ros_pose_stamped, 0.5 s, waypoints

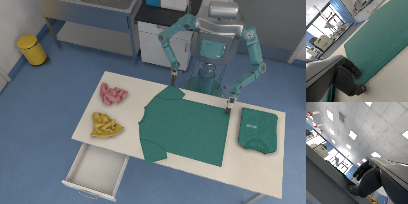R 402 -262 831, 88 8 -47, 47 4 88, 26, tips 15 25 124, 21 66 125, 4 66 125. L 528 232 836, 5 0 -100, -100 0 -5, 29, tips 14 -22 125, 21 -66 125, 4 -66 125. Base. Camera 1680 5 2678, -49 -18 -85, -29 96 -3
right_pose: {position: {x: 0.4016, y: -0.2618, z: 0.8314}, orientation: {x: 0.579, y: 0.632, z: 0.380, w: 0.347}}
right_gripper: {position: 0.0257}
right_thumb: {thumb_x: 0.0154, thumb_y: 0.0254, thumb_z: 0.1242}
right_index: {index_x: 0.0210, index_y: 0.0662, index_z: 0.1254}
right_middle: {middle_x: 0.0042, middle_y: 0.0660, middle_z: 0.1252}
left_pose: {position: {x: 0.5280, y: 0.2321, z: 0.8364}, orientation: {x: -0.706, y: 0.707, z: -0.018, w: 0.018}}
left_gripper: {position: 0.0294}
left_thumb: {thumb_x: 0.0143, thumb_y: -0.0220, thumb_z: 0.1248}
left_index: {index_x: 0.0210, index_y: -0.0665, index_z: 0.1254}
left_middle: {middle_x: 0.0043, middle_y: -0.0663, middle_z: 0.1252}
base: {forward: 0.0000, left: 0.0000, turn_left: 0.000}

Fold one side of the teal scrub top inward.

right_pose: {position: {x: 0.4022, y: -0.2616, z: 0.8312}, orientation: {x: 0.581, y: 0.634, z: 0.376, w: 0.344}}
right_gripper: {position: 0.0103}
right_thumb: {thumb_x: 0.0156, thumb_y: 0.0325, thumb_z: 0.1243}
right_index: {index_x: 0.0210, index_y: 0.0567, index_z: 0.1255}
right_middle: {middle_x: 0.0042, middle_y: 0.0565, middle_z: 0.1253}
left_pose: {position: {x: 0.5287, y: 0.2332, z: 0.8341}, orientation: {x: -0.707, y: 0.707, z: -0.015, w: 0.017}}
left_gripper: {position: 0.0098}
left_thumb: {thumb_x: 0.0148, thumb_y: -0.0330, thumb_z: 0.1240}
left_index: {index_x: 0.0210, index_y: -0.0561, index_z: 0.1255}
left_middle: {middle_x: 0.0043, middle_y: -0.0568, middle_z: 0.1253}
base: {forward: -0.0003, left: 0.0005, turn_left: 0.000}
